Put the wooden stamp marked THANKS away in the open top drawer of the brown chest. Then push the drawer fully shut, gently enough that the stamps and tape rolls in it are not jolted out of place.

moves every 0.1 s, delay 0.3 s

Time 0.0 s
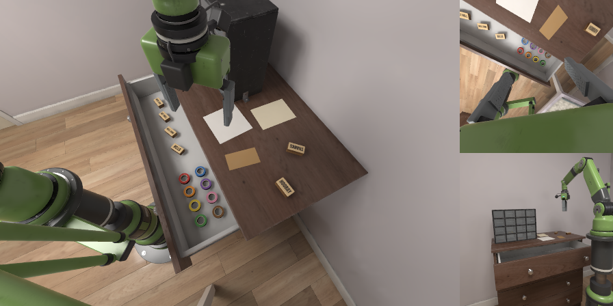C563 R487572308500600500595500468104

hold
R503502500500502499500
R507505501500504498496
R514511503500508497500
R521516505500513495497
R526520506500516493500
R528521506500518492497
R530523507501518492500
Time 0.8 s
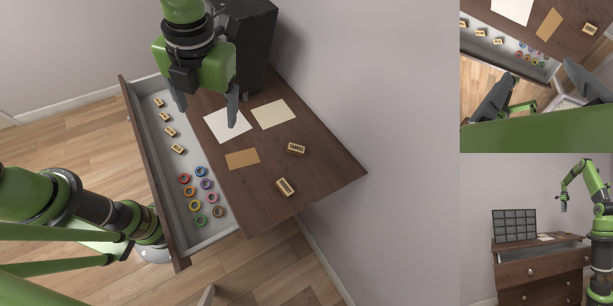C563 R492576309504600499590496457097

R530522507501518492497
R529522507502518492500
R529522506502517492496
R529521506503517492500
R530521506503518492500
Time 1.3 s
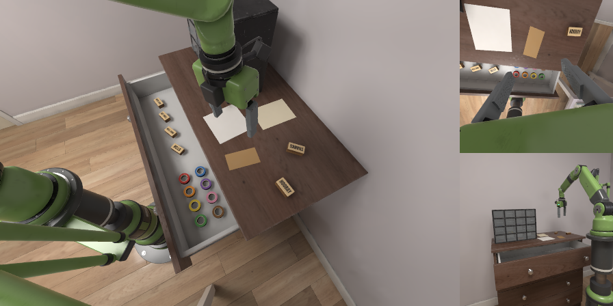C563 R507588313517598497571486431091

R530521506504518491500
R530522507504517491494
R529522507504517491500
R529522506505517491497
R529521506505517491500
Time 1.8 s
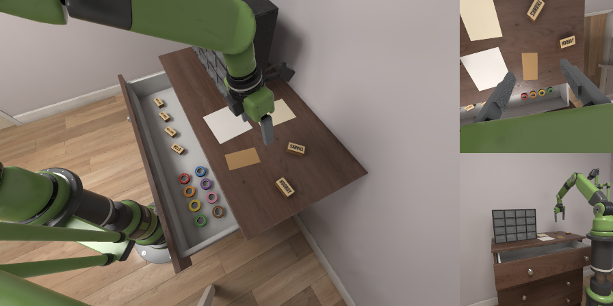C563 R522599316530595495543482412081

R529521506506516492497
R529521507506516491500
R530521506507516491497
R529521506507516491500
R529521505507516491500
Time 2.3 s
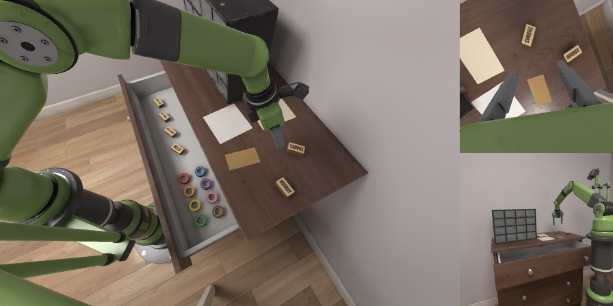C563 R537610319542591493513486402075

R527521505507514492500
R523520504506511493500
R518517502504507495500
R513514501502503497497
R508508500500501499500
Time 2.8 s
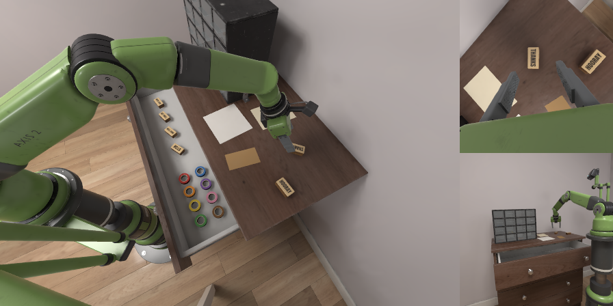C563 R551621322552585491486498401072

hold
hold
hold
hold
hold
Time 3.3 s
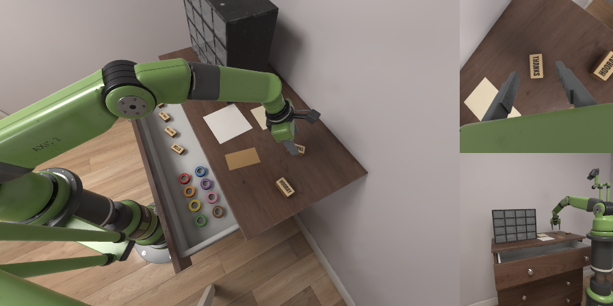C563 R555625322554584491483500401069

R502506500
R505513500
R508520499
R510522500500499500494
R508520500
R505513500
R502506500
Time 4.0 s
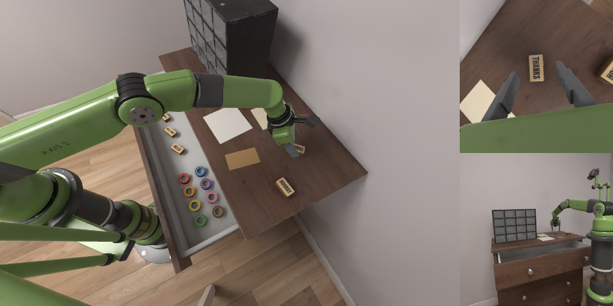C563 R557632322554584491483500401069

hold
hold
R501500500500500500460
R501500500500500500460
R500500500500500500460
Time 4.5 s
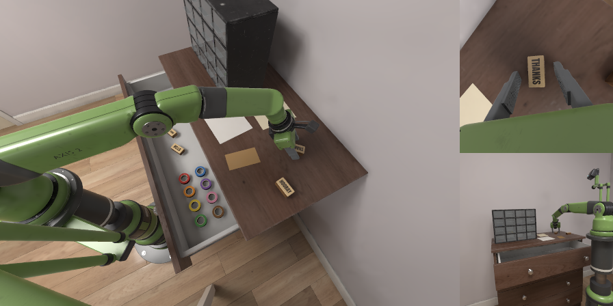C563 R559635322554584491484500401063

R500500500500500500460
R500500500500500500471
hold
hold
hold
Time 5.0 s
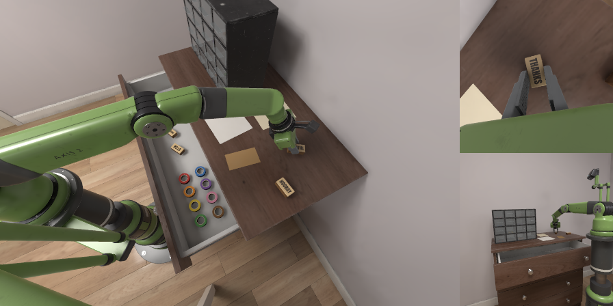C563 R559635322554584491484500401028

R497493501501500502500
R492484501501500504500
R483471502501500508500
R473465503502499512500
R466471504501495511500
R463484503499490507500
R460493503499487504500
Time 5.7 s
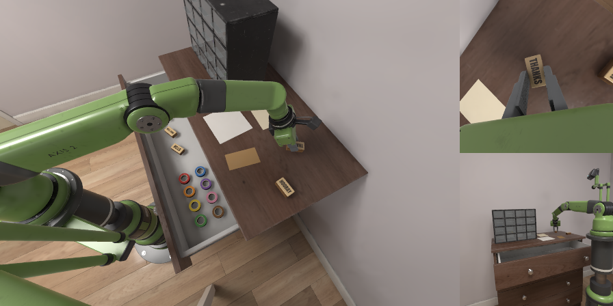C563 R554627323547588492484500401028

R454497504499485504500
R445501504499483505500
R440504504499481505500
R439504504499481505500
R440503504500481504500
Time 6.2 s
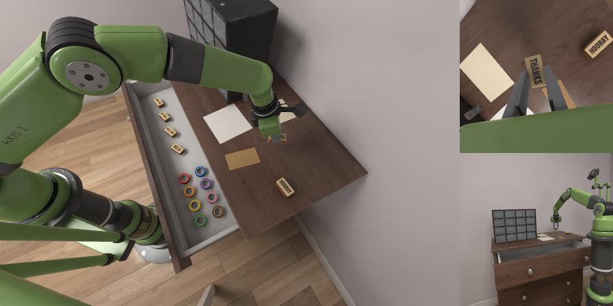C563 R533621325539592500504498400028

R440504504500481504500
R440504503500482504500
R441504504500485503500
R441503504500487502500
R441503503499489501500
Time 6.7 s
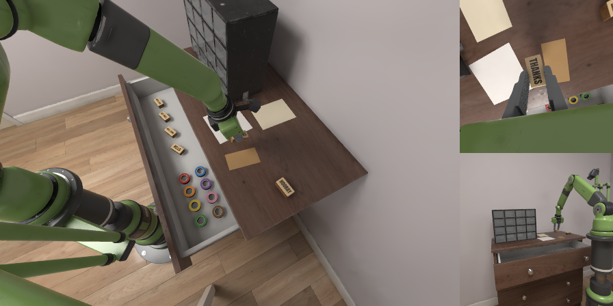C563 R503622327531594511537499407028

R440504503499490501500
R443509503500491500500
R451520503501492500500
R462533504502494499500
R477546504502497498500
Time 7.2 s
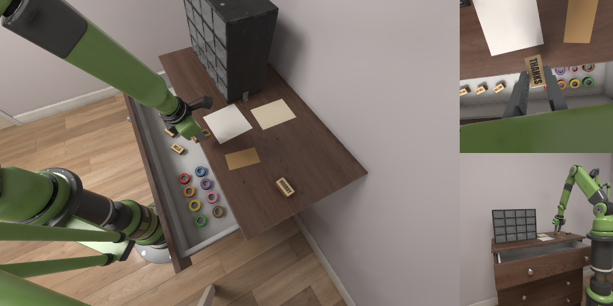C563 R473624328526595517556499417028

R491553504503499496500
R504555506505500494500
R513551511507500492500
R519544514508500491500
R520534515508499490500
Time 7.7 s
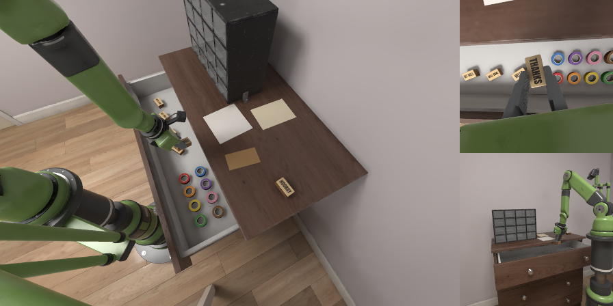C563 R459645330529593522562499421028

R516521512506500492500
R510512508504500495500
R505505505
hold
hold
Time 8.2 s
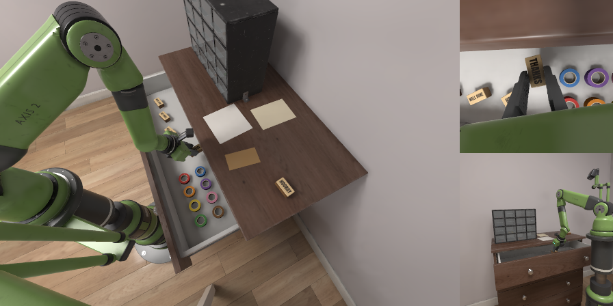C563 R467663336542585533562500421028

R500501500
R500505500
R500510500
R500515500
R501518500
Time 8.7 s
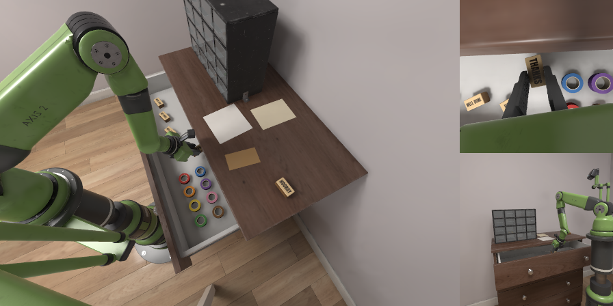C563 R468664337543584534562500421028

R500516500
R500513500
R500508500
R500505500500500500514
R500502500
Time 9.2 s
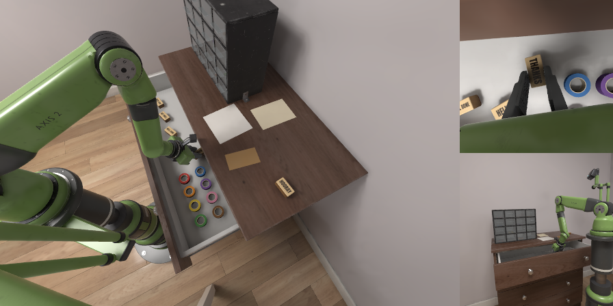C563 R468672337543584534562500421028

hold
hold
hold
hold
R500492500
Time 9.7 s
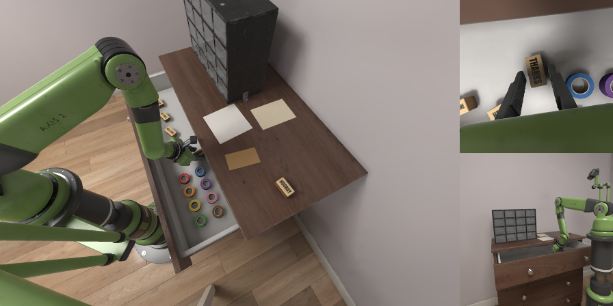C563 R468673337543584534562500421042

R499482499
R496470497498500503500
R492464494495500506500
R486465491492500510500
R478470488490500514500
R470472489489503517500
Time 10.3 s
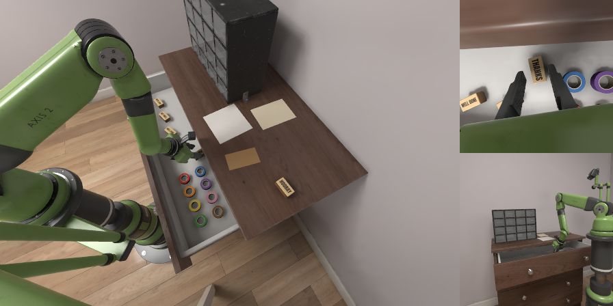C563 R467663336539587531562500421042

R463472492490506517500
R454472496491508516500
R448474498492510516500
R445477501491511515500
R444480502490511513500
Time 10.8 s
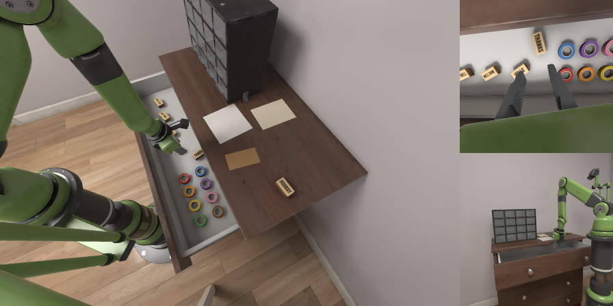C563 R451647331516598514556502417042

R443486506492507507500
R443492509
R442497510
R445503510501500501500
R456515510502500501500
